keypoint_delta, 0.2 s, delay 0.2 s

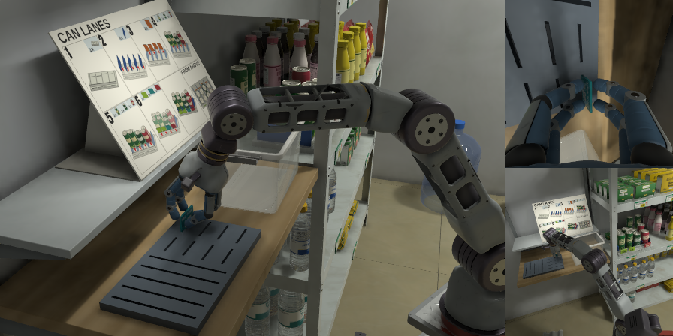R -139 555 932, -38 91 14, -86 -40 32, 14, tips 18 -15 147, 18 15 146, -18 15 147, -18 -15 146. Base. Camera 600, 0 44 90, 100 1 0

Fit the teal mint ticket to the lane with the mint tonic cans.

R501499500491497503507505497t500506500i500496500m500495500r500505500 B500500500
